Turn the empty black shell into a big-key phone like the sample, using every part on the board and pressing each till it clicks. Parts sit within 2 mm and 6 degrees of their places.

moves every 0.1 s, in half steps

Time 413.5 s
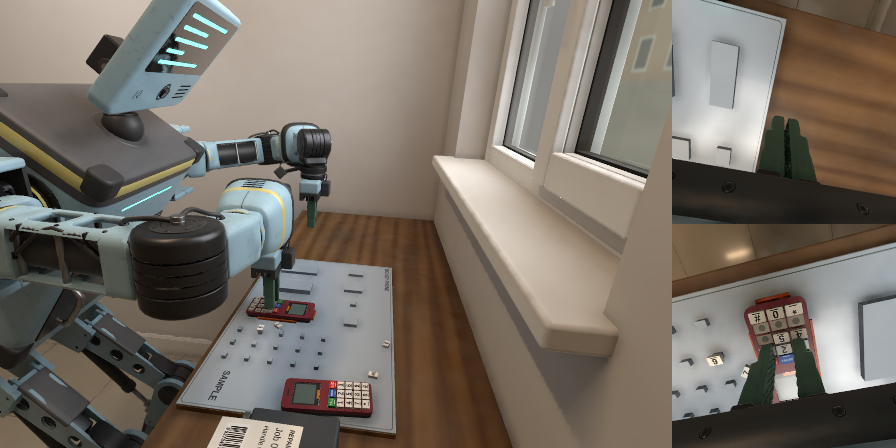C520 R470609426500600501513499599019e457551350 L485593494500600500513500599003e448553560

hold
hold
R500500500500500500487
hold
hold
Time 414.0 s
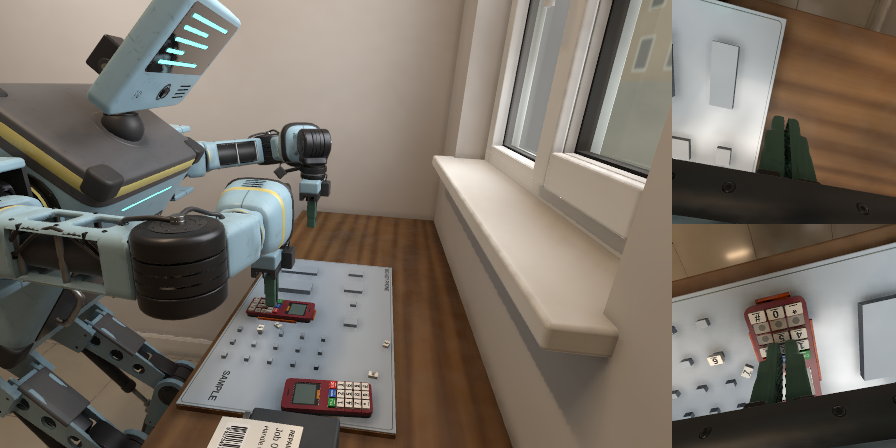C520 R470609426500600501513499599005e457551350 L485593494500600500513500599003e448553560

hold
R500502500
R500506500
R500508500
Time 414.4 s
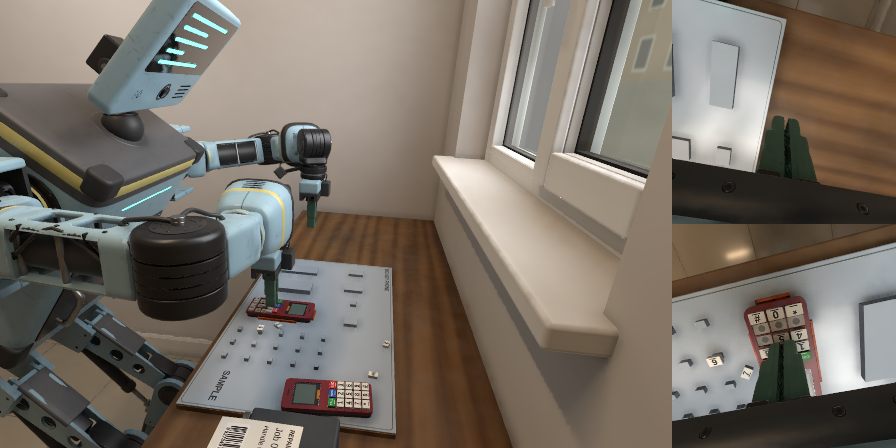C520 R470610426500600500512499599003e457551350 L485593494500600500513500599003e448553560

R500508500
R500506500
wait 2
R500492500
R500478498
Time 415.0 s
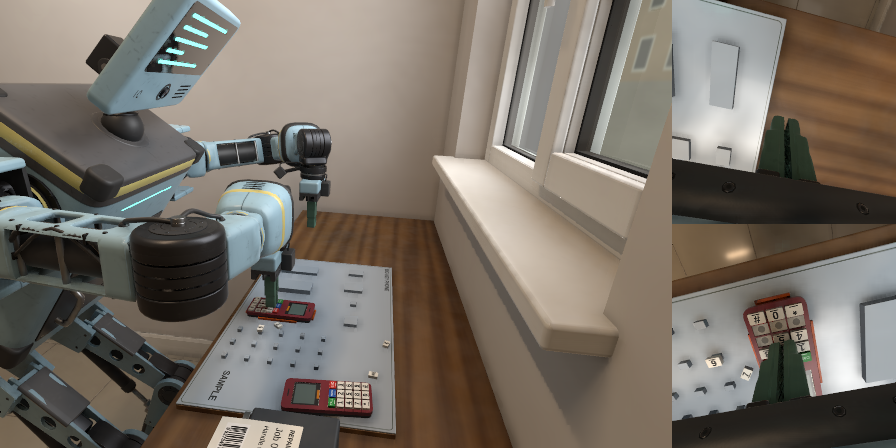C520 R470610426500600500513500599003e457552350 L485593494500600500513500599003e448553560

R499474484
R493480464500500500518
R490488438
R489494422
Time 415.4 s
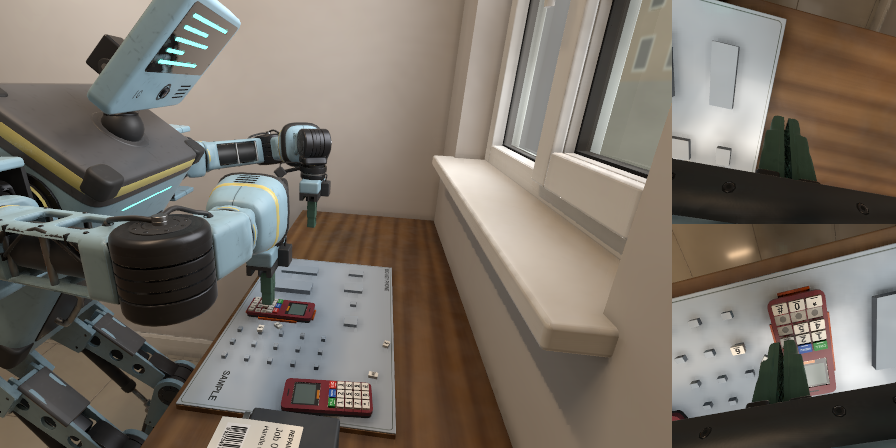C520 R469605419501600501513499599003e455549343 L485593494500600500513500599003e448553560

R491496430
R494498452
R497500476e489494482
hold
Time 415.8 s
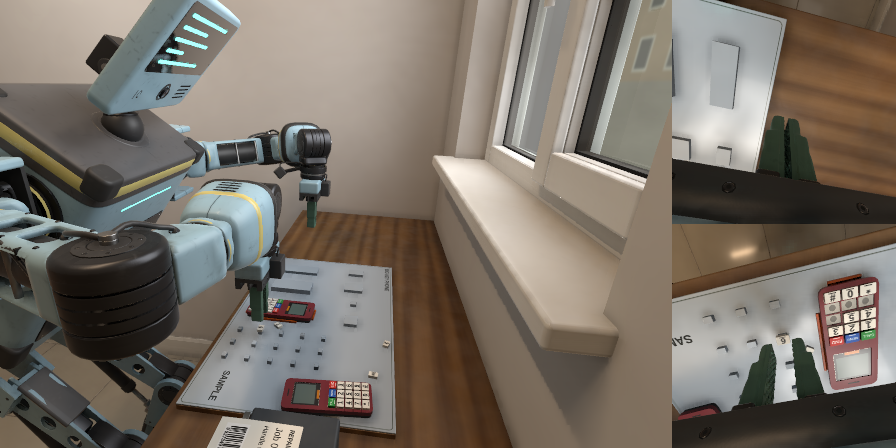C520 R468605408501600501512499599018e450549332 L485593494500600500513500599003e448553560

hold
hold
hold
hold
R502516500500502500500
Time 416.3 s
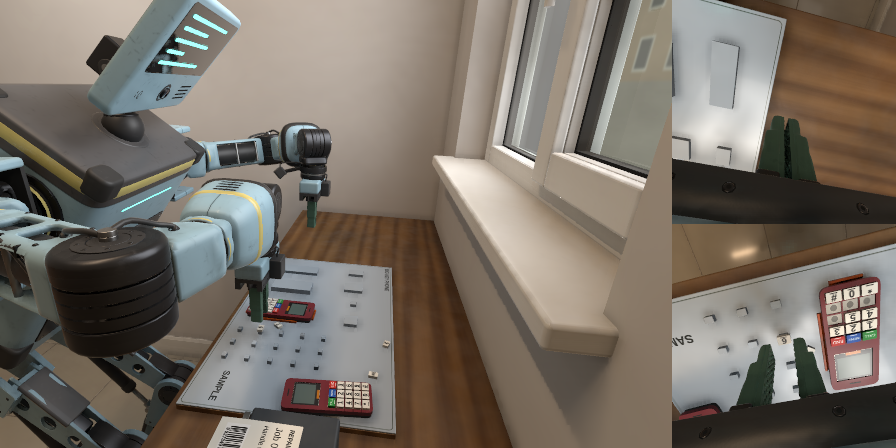C520 R468605407501600500513499599021e450549332 L485593494500600500513500599003e448554560

R502530500
R500532498
R500524500
R500512500
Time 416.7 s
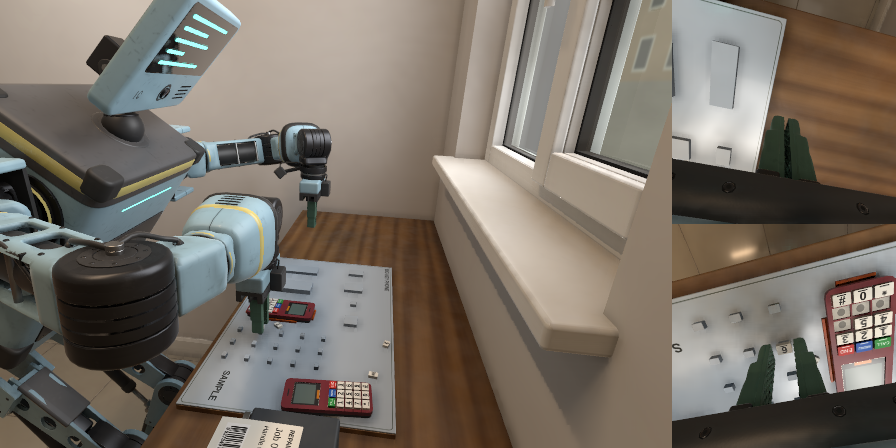C520 R468611407501600500513500599021e450552332 L485593494500600500513500599003e448554560

R500506500
hold
hold
R500500500500500500490
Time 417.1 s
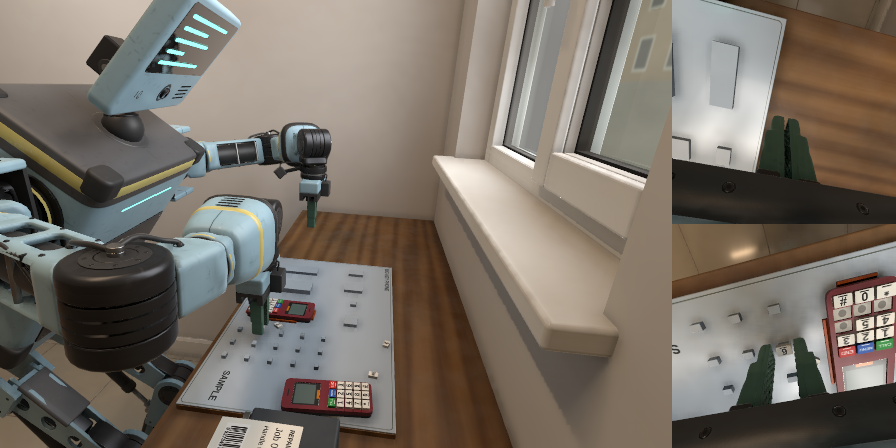C520 R468612407501600500513500599020e450553332 L485593494500600500513500599003e448554560

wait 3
R500500500500500500495
hold
hold
R500486500
R500472504
